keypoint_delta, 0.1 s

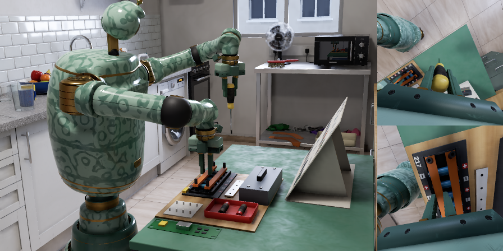R 46 517 1440, 1 100 1, 93 0 -37, 17. L 153 294 1712, -2 100 5, 92 -1 39, 29. Base. Camera 568, -1 24 97, 100 3 0

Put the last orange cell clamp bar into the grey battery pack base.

R500501500515501493483501506 L500500500491500496509499504 B500500500
